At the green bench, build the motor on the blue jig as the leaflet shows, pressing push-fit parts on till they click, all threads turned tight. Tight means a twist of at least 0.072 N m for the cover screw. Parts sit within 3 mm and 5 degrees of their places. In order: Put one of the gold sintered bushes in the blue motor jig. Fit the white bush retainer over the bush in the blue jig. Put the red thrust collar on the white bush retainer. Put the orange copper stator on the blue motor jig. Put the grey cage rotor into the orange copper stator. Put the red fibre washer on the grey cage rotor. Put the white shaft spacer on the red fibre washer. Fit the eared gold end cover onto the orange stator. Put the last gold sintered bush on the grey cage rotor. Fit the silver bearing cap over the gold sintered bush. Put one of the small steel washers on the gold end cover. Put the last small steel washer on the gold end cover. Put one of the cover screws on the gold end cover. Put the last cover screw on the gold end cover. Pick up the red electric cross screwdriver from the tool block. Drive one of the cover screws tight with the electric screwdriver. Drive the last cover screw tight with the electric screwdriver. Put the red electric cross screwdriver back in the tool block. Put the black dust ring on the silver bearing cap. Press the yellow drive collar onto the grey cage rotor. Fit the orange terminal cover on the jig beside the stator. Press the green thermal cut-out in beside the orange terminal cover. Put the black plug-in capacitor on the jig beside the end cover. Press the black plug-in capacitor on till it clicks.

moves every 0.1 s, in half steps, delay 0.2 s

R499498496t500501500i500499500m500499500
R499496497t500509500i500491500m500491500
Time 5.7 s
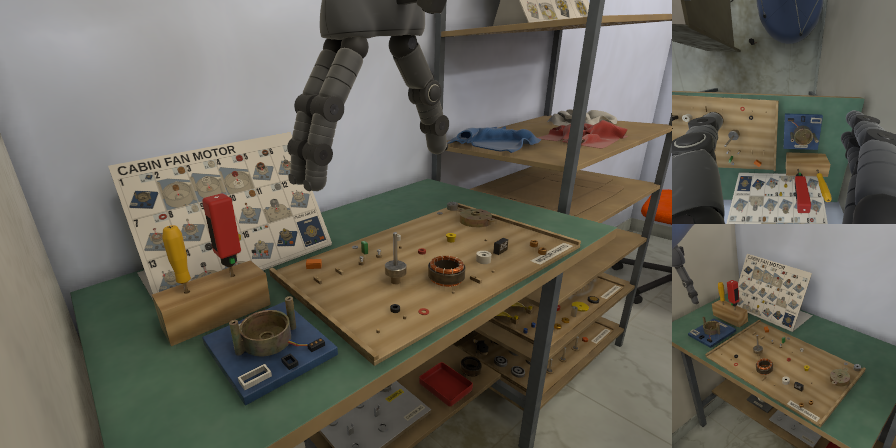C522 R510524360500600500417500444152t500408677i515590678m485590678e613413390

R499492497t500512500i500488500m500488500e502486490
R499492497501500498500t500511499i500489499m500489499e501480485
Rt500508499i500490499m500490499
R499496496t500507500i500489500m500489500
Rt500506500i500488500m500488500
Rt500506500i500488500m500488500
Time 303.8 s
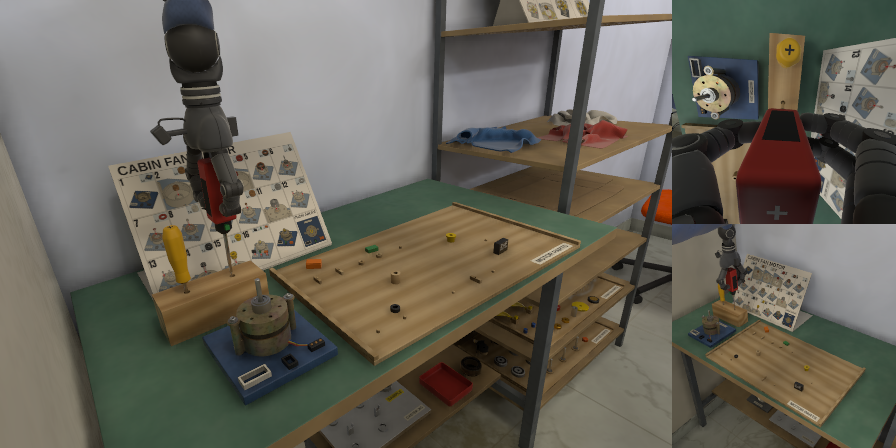C522 R446559418497600501442498581035t500468658i515525660m485525660e552439416

R499522496
R501528498
R501534498
R499534496
R499530496
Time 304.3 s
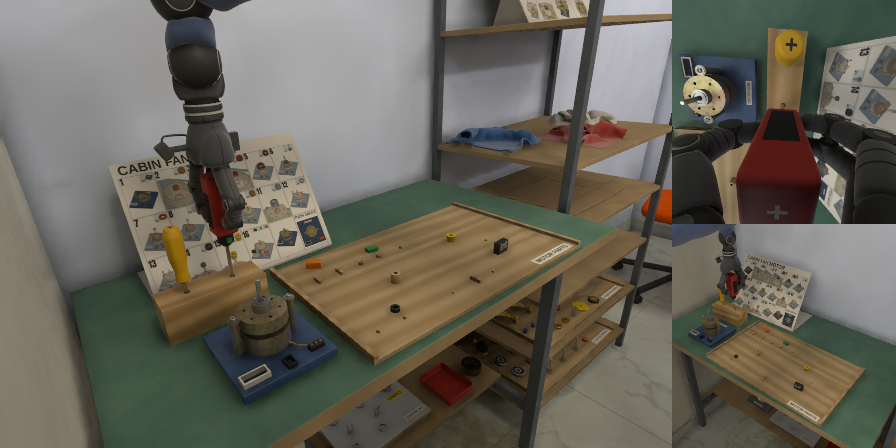C522 R446567418498600501442498581035t500468658i515525659m485525660e550444416

R499526496
R499516496
R499510496
R501504496
hold
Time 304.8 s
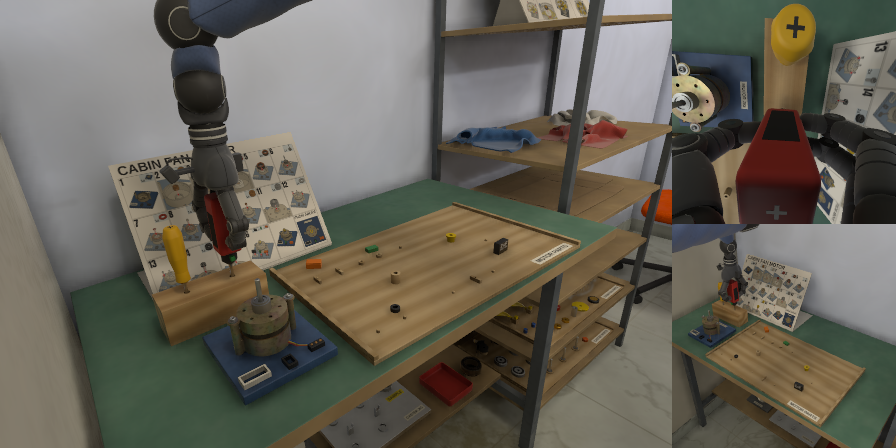C522 R446574418498600501442497582035t500468658i515525660m485525660e549448415

hold
hold
R499500496t500512495i500489496m500489496
Rt500500499i500499500m500499500
Rt500499500i500501500m500501500
Rt500498500i500502500m500502500
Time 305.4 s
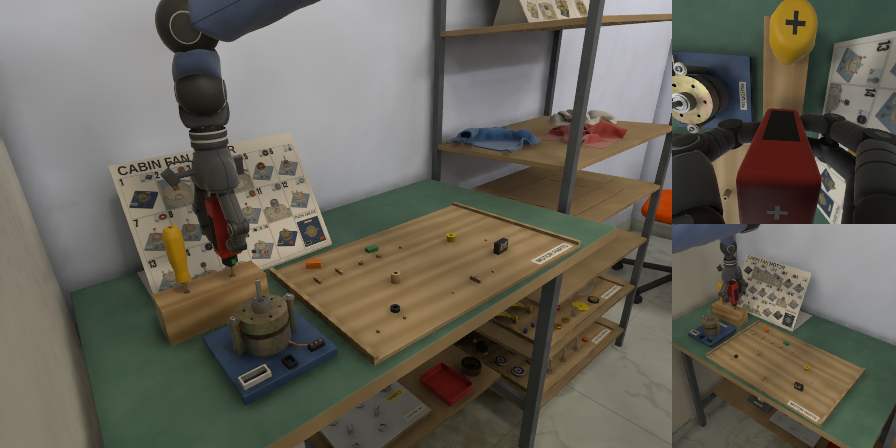C522 R446575418498600501442497582037t500467658i515526660m485526660e549449415

Rt500497500i500503500m500503500
Rt500495502i500508501m500509501
Rt500496503i500509501m500509501
Rt500499501i500506501m500506501
Rt500501500m500502500
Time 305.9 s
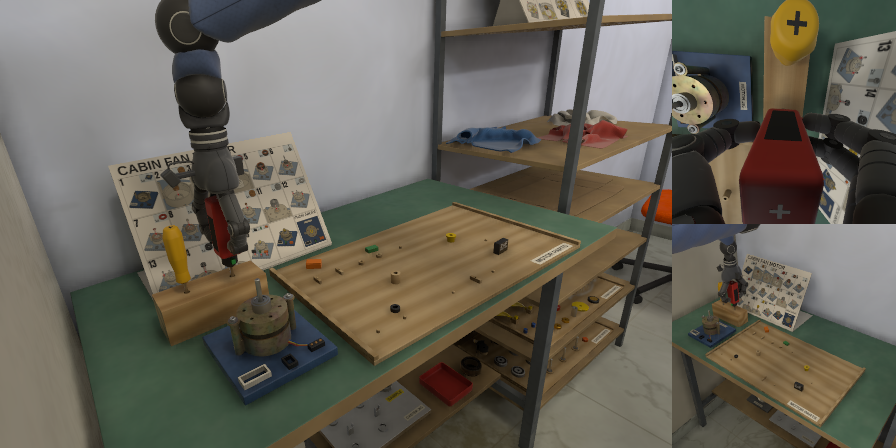C522 R446575418498600501442497581050t500461660i515534661m485534661e549449415

Ri500500501
Rt500501500m500499500
Rt500501500i500499500
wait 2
R501480496
R501460496e500476500
R499438497e502462501
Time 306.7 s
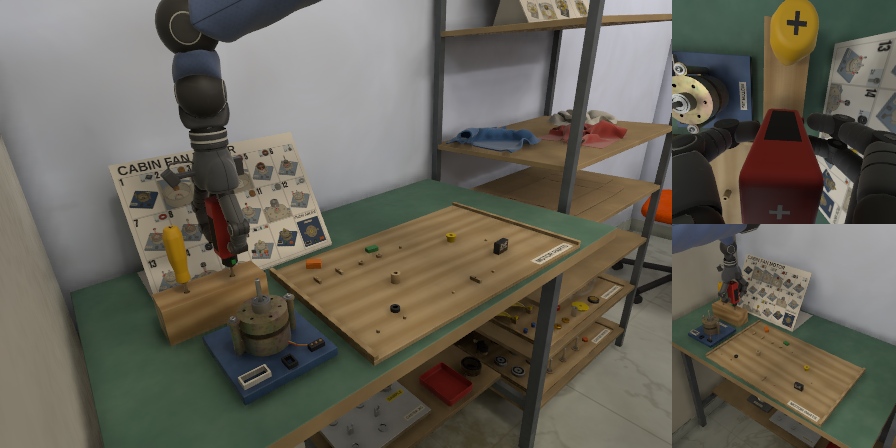C522 R446574418498600501442498581050t500463660i515535662m485535661e550448415

R499424497e501456498
R499406497500496500500
R505394498500490500500t500505499i500496499m500496499
R518386496501478498500t500512499i500488499m500488499e521426501
R538392490499464497500
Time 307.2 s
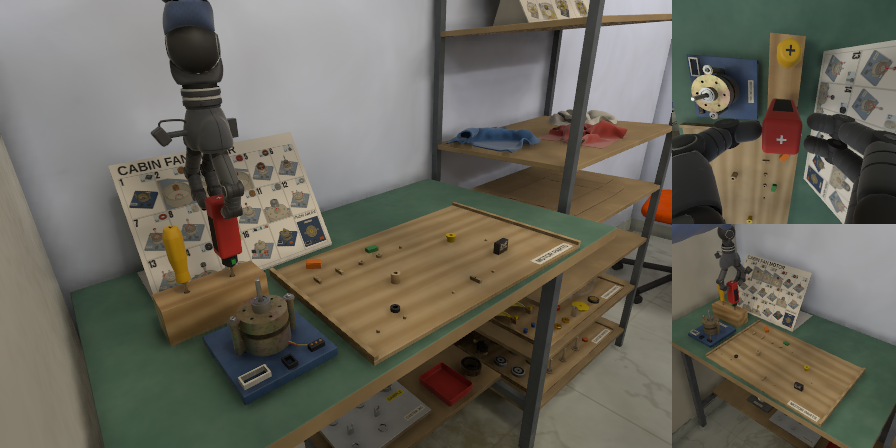C522 R446553418497600502439496579048t500464660i515535661m485535661e553434417

R568426484499452497500t500510499i500489499m500488499
R594464481499446497500t500502499i500498499m500498499
R609504480499440497500t500508496i500494497m500494497e585476531
R609532480499436497500t500501500i500496500m500497500
R606548479497434497500t500501501
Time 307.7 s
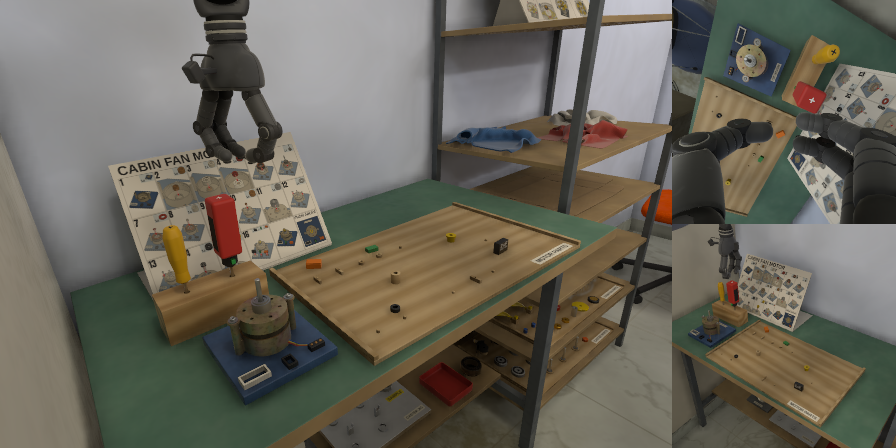C522 R466538415497600501411497546023t500477658i515522659m485522659e572419422

R602556478497430497500t500498501i500500501m500501501
R601560480499428497500t500509496i500493497m500493497e565512522
R602560478501428498500t500502500i500499500m500499500e561510518
R597564478501430498500t500505499i500496499m500496499e558514517
R590572480498432499500t500497503i500503502m500503502e550522514
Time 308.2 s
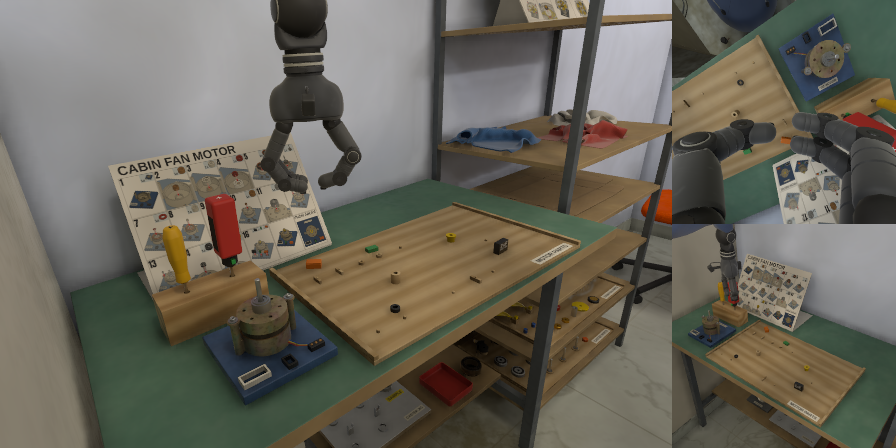C522 R493553410499600500402499483011t500483656i515516658m485516658e591420428

R581584483498436499500
R569590487501440498500m500502501
R554594488501446498500t500499500e524566515
R540596489500452500500e524586515
R524586492502464501500e521590512
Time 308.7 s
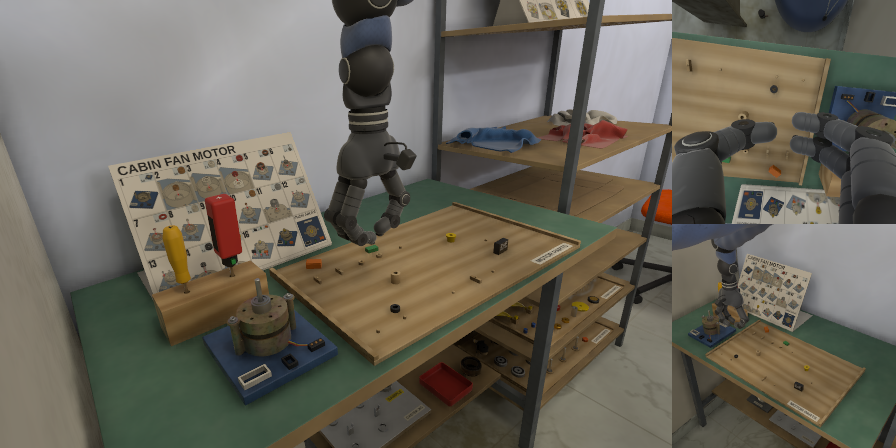C522 R514576406500600499428499431016t500480659i515518660m485518660e600430432

R513572494502474501500e518588509
R506554496502484501500
R503536497502490501500
R499518496
hold
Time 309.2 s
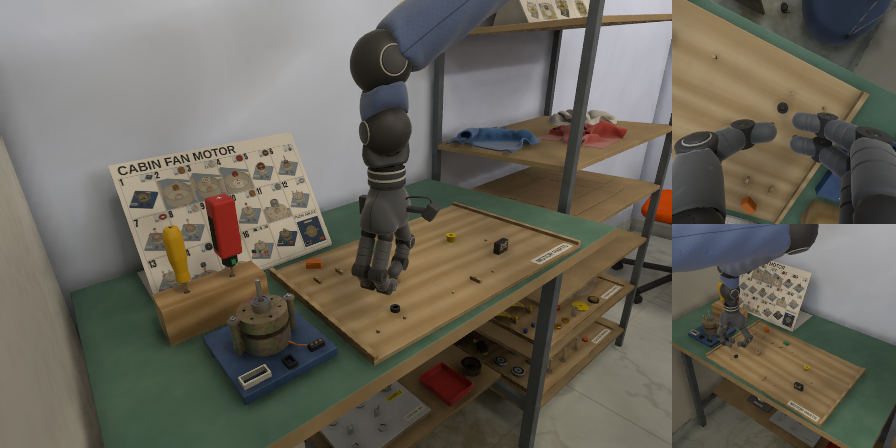C522 R518595405500600500445500416016t500480658i515519660m485518660e603448434

R501496498500500500500
hold
R501500498
R501508498
R503516499
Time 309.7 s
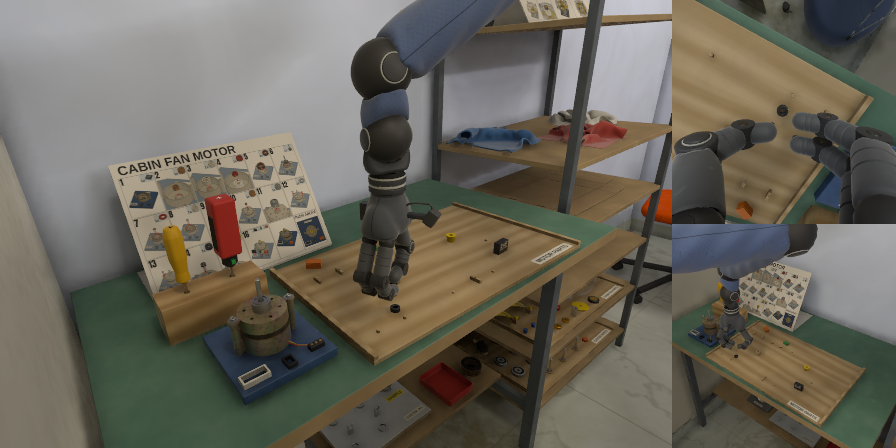C522 R518596405500600500446500416016t500480658i515519660m485518660e603449434

R503524499
R503530499
R501530498
R499524497
R499516497
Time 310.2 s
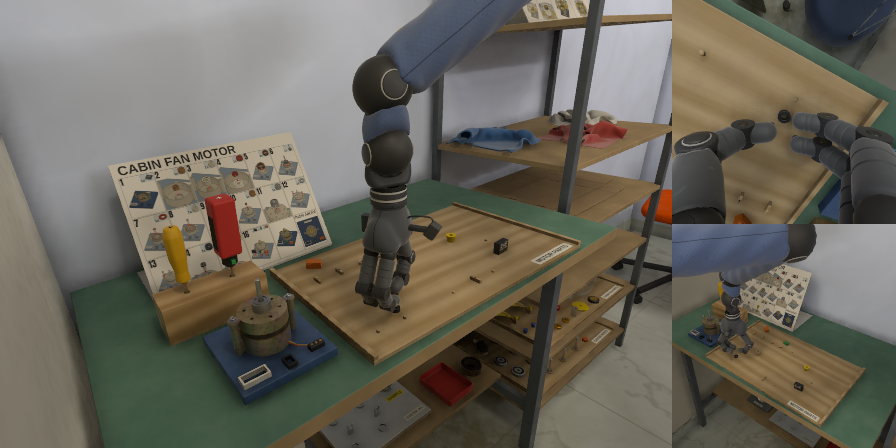C522 R518603406500600500446500416016t500480658i515519660m485518660e602454434

R501512496
hold
hold
hold
R499498497
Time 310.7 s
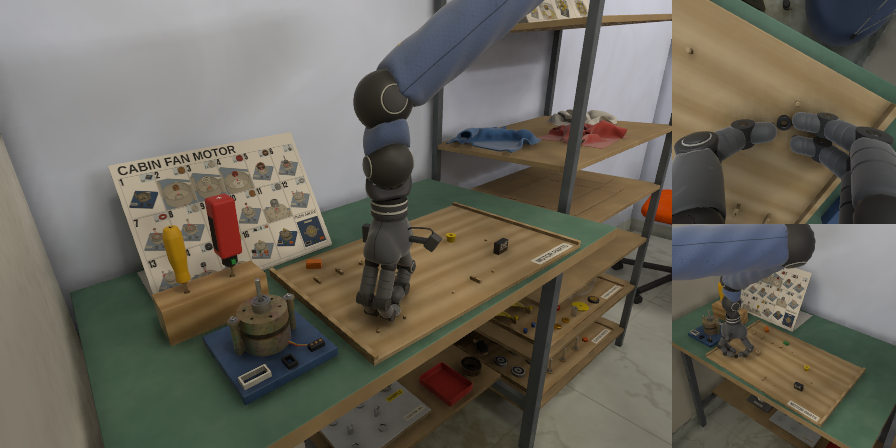C522 R519606406500600500446500416016t500480658i515519660m485518660e602456434

Rt500504500i500496500m500496500
Rt500505500i500495500m500495500
Rt500505500i500495500
Rt500501500i500498500m500495500
Rt500499499i500499499m500495500
Rm500495500
Rt500499500m500495500
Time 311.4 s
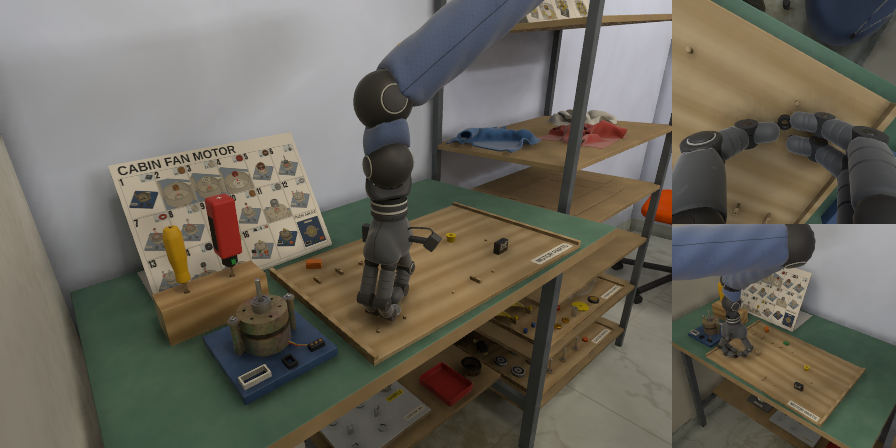C522 R518606406500600500446500416008t500483659i515516661m485512660e602456434

Rt500502499i500498499m500500499
Rt500504499i500497499m500500499
hold
hold
R499484497500498500500i500496498
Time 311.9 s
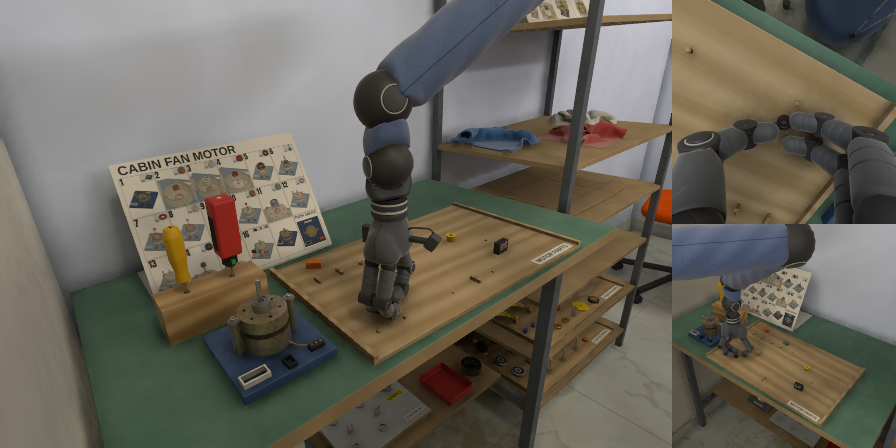C522 R518606406500600500446500416007t500483659i515516661m485509659e602456434

R495470496500494500500
R484458492502488501500e490470498
R471452485500482500500e474464497
R453446478500472500500
R439448469501462498500
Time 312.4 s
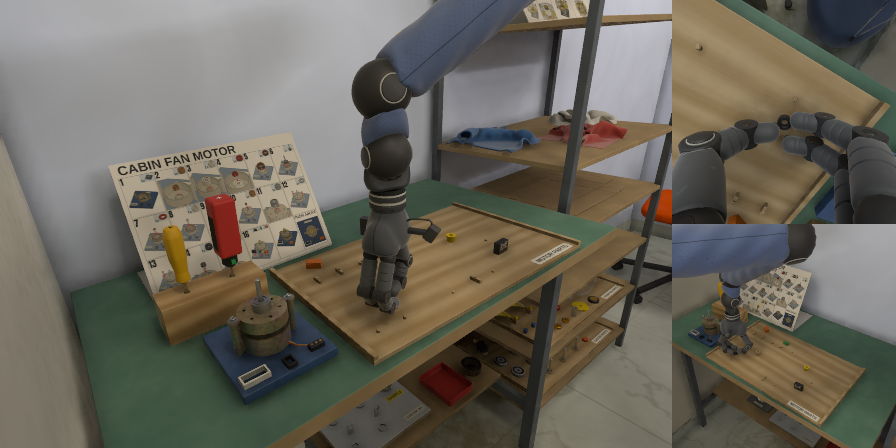C522 R516599405499600500451500413006t500484659i515516661m485509659e599450433

R423440467500452500500
R414444462500444500500e418452479
R412444461500438500500
R413442459500436500500
R414444460500438500500
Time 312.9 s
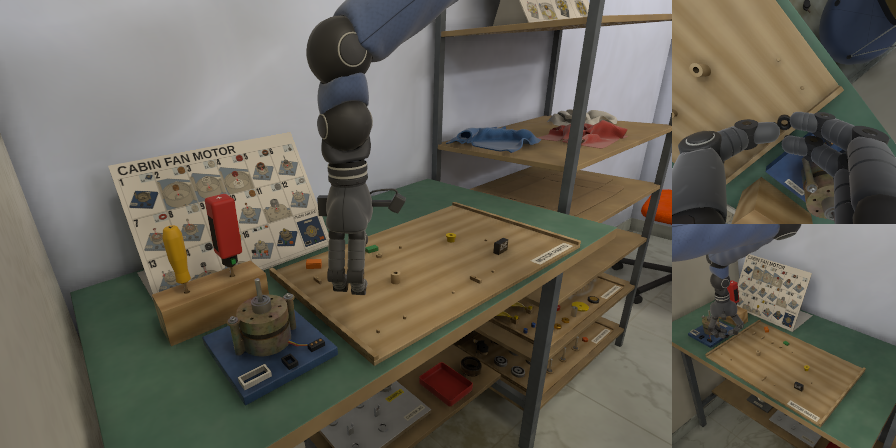C522 R497585397500600500491500400006t500484659i515516661m485509659e579438428

R414442462500440500500e417452459
R415446465500448500500
R423454465500456500500
R433470469500466500500
R446490474500476500500
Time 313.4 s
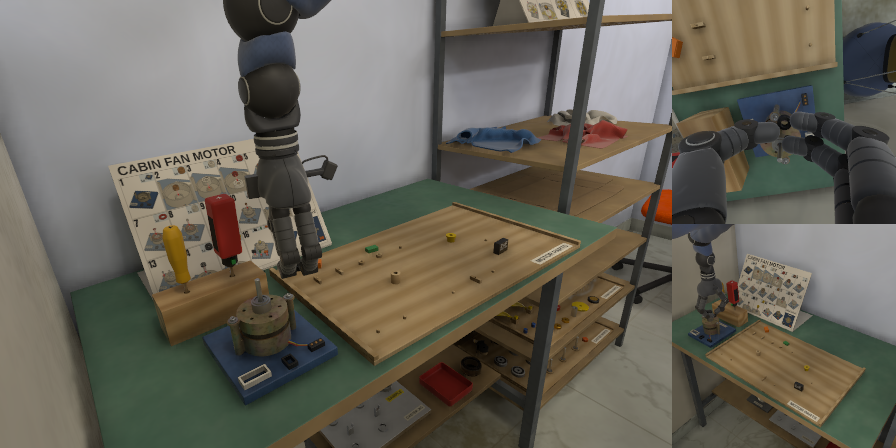C522 R474571388500600500544500410006t500484659i515516661m485509659e559426418

R466510483499486502500
R486520493501494503500
R497516497
hold
R499498496500500500500
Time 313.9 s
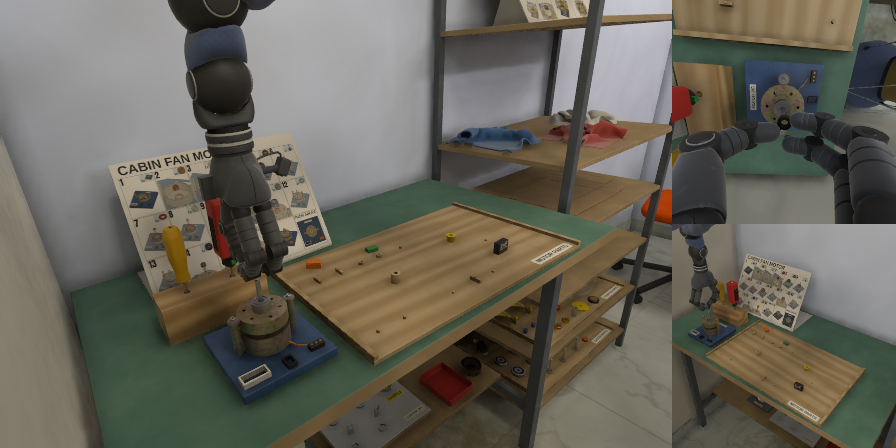C522 R464572384500600500558500419006t500484659i515516661m485509659e551428414

hold
hold
R497504497e491500495
R496508499500498500500e488506493
R496508499
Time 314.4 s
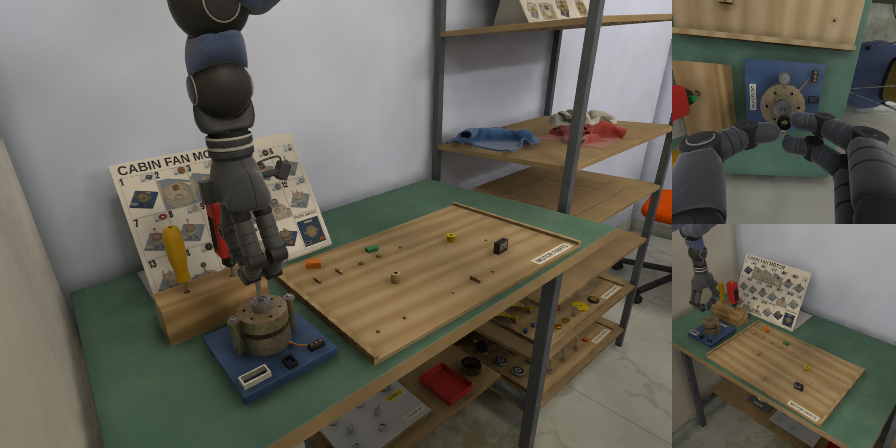C522 R464572383500600500558500419006t500484659i515516661m485509659e551427414

R498506499
hold
R499502497
R499502497
R499502496
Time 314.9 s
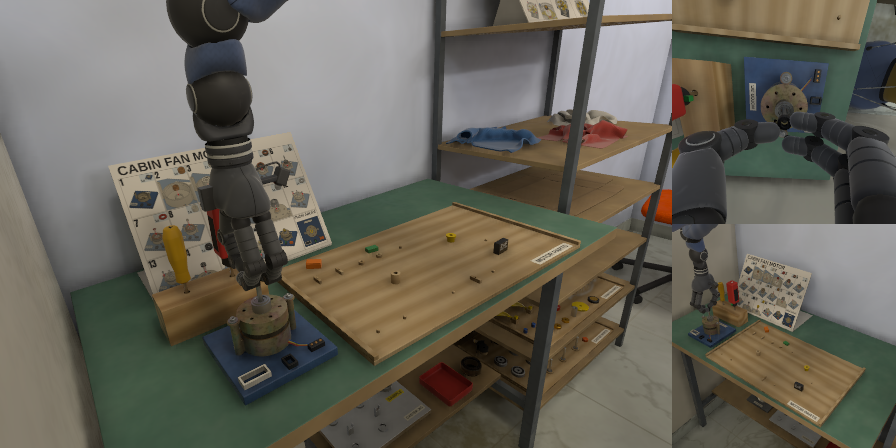C522 R464574384500600500559500419006t500484659i515516661m485509659e550428414

R499502496
hold
R501500498
hold
hold
